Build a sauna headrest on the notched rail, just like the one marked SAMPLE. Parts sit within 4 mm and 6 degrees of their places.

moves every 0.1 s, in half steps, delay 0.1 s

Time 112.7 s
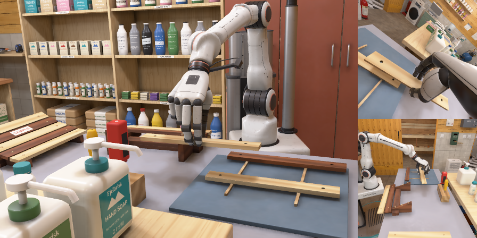C515 R508586519498600496464495407038t521532676i533592678m509591678r486560580l469560573e577503636

R455482598
R454486603
R456492600503498500500
R454498603
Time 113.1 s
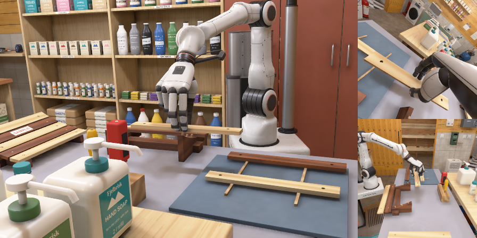C515 R499583540499600495465495406038t521532676i533592678m509591678r486560580l469560573e583503643

R453504602503498500500
R453510602
R455514598503498500500
R456520600
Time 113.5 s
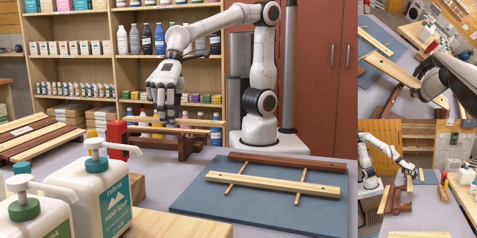C515 R487585565498600495467494406038t521532676i533592678m509591678r486560580l469560573e586503643

R457524595501498498500
R458532591
R467536572
R481536543
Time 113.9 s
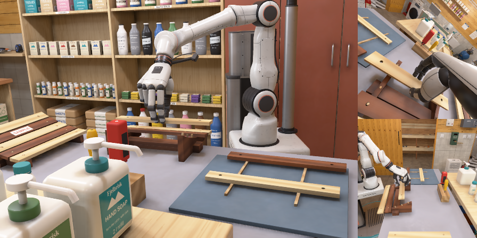C515 R480590582499600494467494406038t521532676i533592678m509591678r486560580l469560573e583503641

R491526518
hold
hold
R500498500
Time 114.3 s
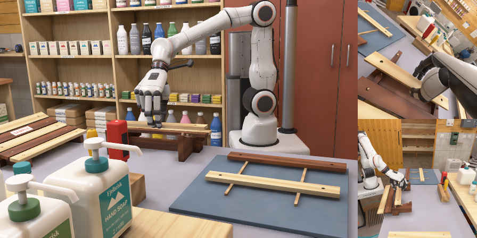C515 R478595586499600495467495406038t521532676i533592678m509591678r486560580l469560573e581503641

hold
R499502504502500501500
R495508514
R490514520502500501500
